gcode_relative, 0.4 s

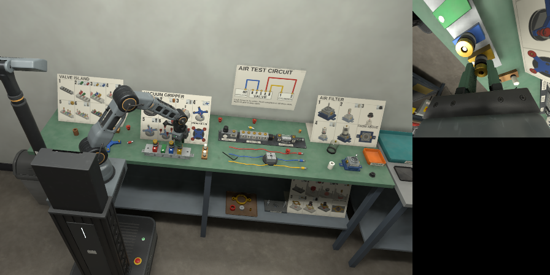R 325 -381 101, 0 0 -100, 95 -32 0, 24. Base. Camera -922 -566 1323, 73 2 -68, 8 -100 5

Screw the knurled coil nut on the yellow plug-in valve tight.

G91 G1 X0.0 Y0.0 Z0.0 A-0.1 B0.0 C-50.8 S13.9
